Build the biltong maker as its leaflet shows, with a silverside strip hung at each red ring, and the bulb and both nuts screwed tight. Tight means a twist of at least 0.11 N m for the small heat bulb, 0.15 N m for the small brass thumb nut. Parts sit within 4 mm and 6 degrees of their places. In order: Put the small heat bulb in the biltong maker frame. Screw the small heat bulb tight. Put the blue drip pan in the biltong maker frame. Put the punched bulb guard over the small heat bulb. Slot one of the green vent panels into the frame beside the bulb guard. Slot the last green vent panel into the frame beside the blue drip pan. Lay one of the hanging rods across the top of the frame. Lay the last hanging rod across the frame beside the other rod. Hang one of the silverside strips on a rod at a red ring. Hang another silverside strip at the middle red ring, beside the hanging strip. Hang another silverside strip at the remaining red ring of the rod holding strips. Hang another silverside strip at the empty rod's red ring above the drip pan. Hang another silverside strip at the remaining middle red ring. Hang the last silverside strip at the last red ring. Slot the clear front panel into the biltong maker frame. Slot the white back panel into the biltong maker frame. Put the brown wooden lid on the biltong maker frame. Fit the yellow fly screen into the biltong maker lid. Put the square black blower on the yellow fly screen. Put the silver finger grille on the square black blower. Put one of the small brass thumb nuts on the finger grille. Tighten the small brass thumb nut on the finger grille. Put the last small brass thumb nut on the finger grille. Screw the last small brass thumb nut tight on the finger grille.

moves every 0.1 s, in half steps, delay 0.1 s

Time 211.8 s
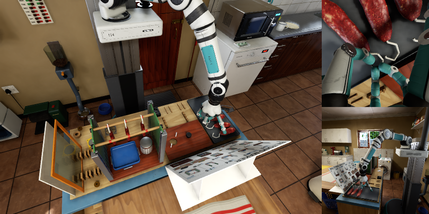C550 R569683381502600494406500465014t500485632i613464629m509512633r491512633l388464630e515539417

R500502502
R502500504
R504500504t500500501
R504500504
R502494502
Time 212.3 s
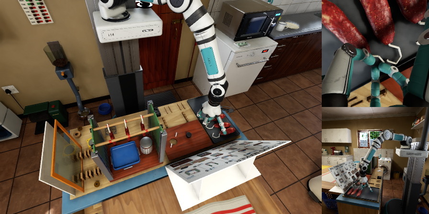C550 R570684381503600494406500465013t500486632i613464629m509512633r491512633l388464630e515541418

R498488502
R484486496t500499501
R473488493
R473498493
R483508494
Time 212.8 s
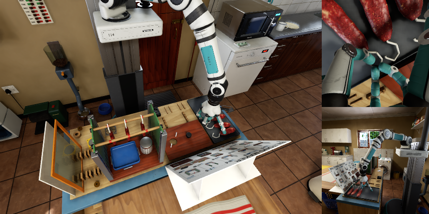C550 R567682380503600494406500465014t500485633i613464629m509512633r491512633l388464630e514538416

R490514499504502502500
R496512500506500503500
R498506502
hold
Rt500500499r499502501
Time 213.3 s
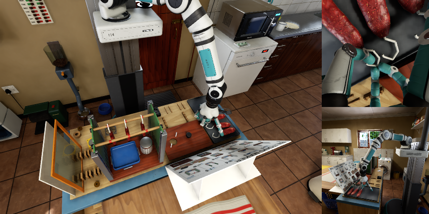C550 R566685380501600497406500465013t500485633i613464629m509512633r492511632l388464630e514540415

Rr499502501
Rt500502500m499499500r500500501
Rt500505500m497496500r502497501
R494500501
Rt500505500m497496500r503497501
Rt500505500m497496500r503497501
Rt500505500m496495501r504497501
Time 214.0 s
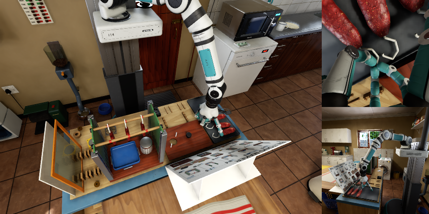C550 R566685380501600497406500465004t500490633i613464629m506508633r493508632l388464630e514540415

Rt500501498i499500501m499499498r501500499
R498502502t500503496i496501504m498498496r502499497l503501503
Rt500504495i494502505r502499496l506502505
R496500502i494502505r502499498l506502505
Ri494502505r502498498l506502505
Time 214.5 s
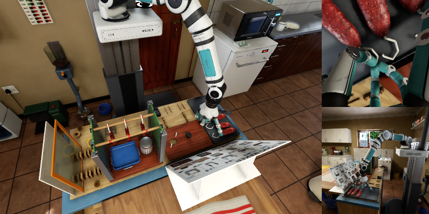C550 R566685380501600497406500465002t500491633i610464632m506507633r494507632l390464632e514541415

R494500499i494502505l506502505
hold
R494500501i494502504l506502505
R494496501i494502504l506502505
R494478501i494502504l505502504
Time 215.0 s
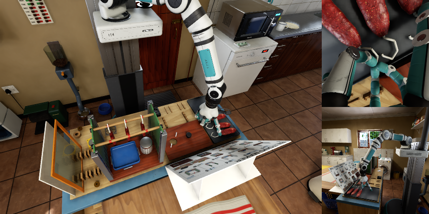C550 R566685379501600497406500465002t500491633i604466637m506507632r494507632l394465635e514540415

R496456502i493502504
R504438502i493502504
R509432507i494502503
R521428510i495502503m498499499
R531428514
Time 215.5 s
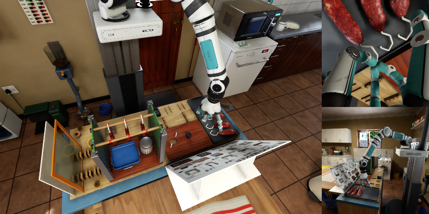C550 R566674380502600496406500465001t500491633i595469642m506506632r494506631l399467639e512531417

R540434517m498500500r501500500
R548440519i500499500
R552448522i502499499m498501501l499500499
R552458522
R548470521
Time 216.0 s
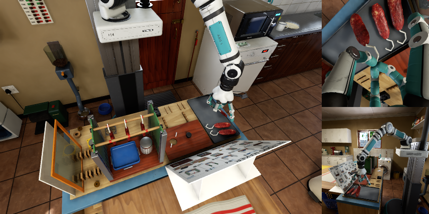C550 R578658384501600496406500465001t500491633i592470644m505506632r494506631l399467639e513523422

R542478517t500504496i499500500m498499499r502499499l503501502
R534484516
R529488513l504501503
R515482508
R504472504
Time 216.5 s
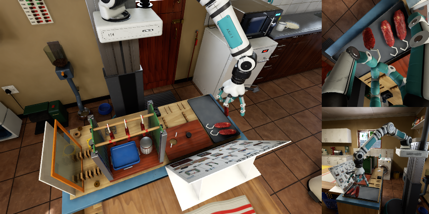C550 R589652388501600497406500465001t500492632i592470644m505507632r494507632l401468641e516525426

R492460499m499498499r501497499l498499499
R486456498
R490468499
hold
hold
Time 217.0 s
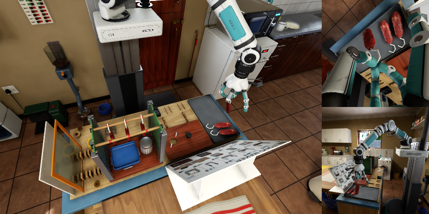C550 R589643388502600496406500465001t500492632i592470644m505507633r494507632l401468641e514519427

hold
R473482487i499501501m499497498r501498498
R449466470
R430452456500502500500
R423448453500502502500i498501501
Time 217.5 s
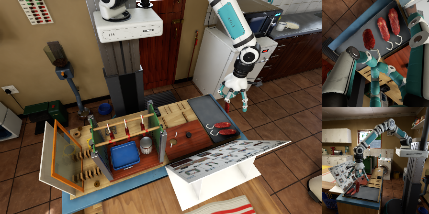C550 R583639384501600496406500465001t500492632i591470644m505507633r494507632l401468641e509512425

R419446451500500504500
R419446451
R417446448
R417446448500500502500
R417446450
